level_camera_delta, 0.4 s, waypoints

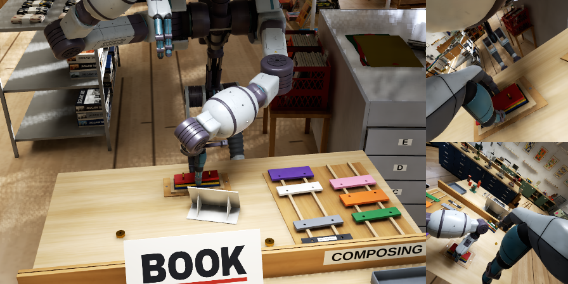R -160 525 1510, 0 100 0, 17 0 -99, 119, tips 21 -14 152, 30 130 154, 6 130 155. L -69 972 1456, -1 100 1, 11 1 -99, 43, tips 22 -26 153, 30 -89 154, 6 -90 154. Base. Camera 1022, -1 50 86, 100 2 0

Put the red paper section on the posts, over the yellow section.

R500500500500500500500 L500502500500500500485t501487498i500510498m500504499 B500501500
